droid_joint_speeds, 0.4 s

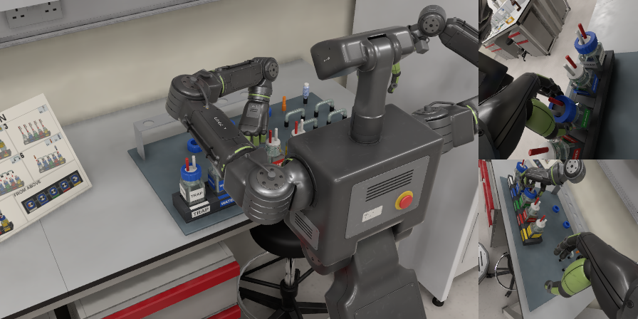R joints 67 94 -31 127 118 -79 -6, 309 -300 284, 1 0 -100, 69 72 1, 52, tips 15 13 125, 24 80 125, 6 80 126, -10 40 65, -21 39 59. L joints 104 8 -104 83 122 -113 -151, 397 62 149, 0 1 -100, 71 -71 -1, 48, tips 16 -11 124, 25 -75 126, 6 -75 125, -10 -43 56, -22 -41 51. Torso joints 460. Base. Camera -669 663 1038, 70 -38 -60, -49 -87 -2

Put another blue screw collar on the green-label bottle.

[0.00, 0.00, 0.00, 0.00, 0.00, 0.00, 0.00, 0.46, 0.000, 0.000, 0.000, 0.000, 0.000, 0.000, 0.000, 0.000, 0.000, 0.000, 0.000, 0.000, 0.000, 0.000, 0.000, 0.00, 0.00, 0.00, 0.01, 0.00, 0.01, 0.00, 0.32, -0.002, 0.019, 0.000, -0.002, -0.034, -0.002, 0.000, -0.027, 0.000, 0.000, 0.006, 0.011, -0.002, 0.000, 0.003, 0.000, 0.000, 0.000, 0.000]
